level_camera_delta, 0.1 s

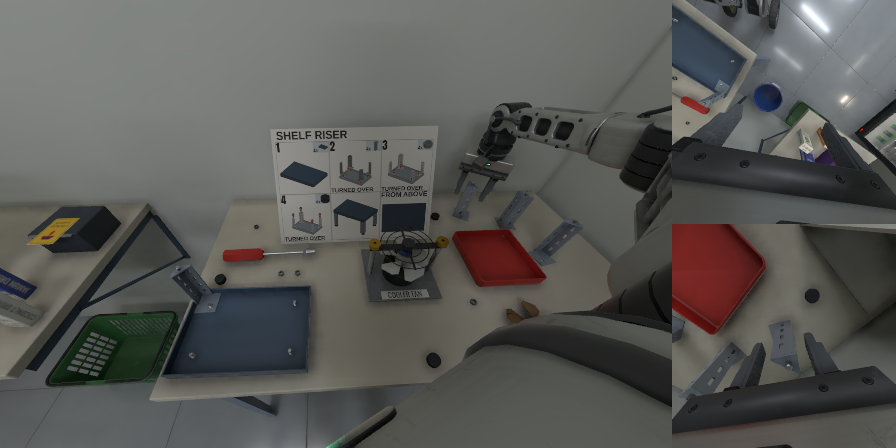R 387 401 516, 0 100 0, -86 0 51, 55. L -458 187 63, 0 100 0, -90 0 -44, 110. Base. Head -26 46. Camera 496, 0 72 70, 100 0 0

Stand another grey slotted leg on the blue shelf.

R500500500500500500460 L500500500 B500500500 E499499
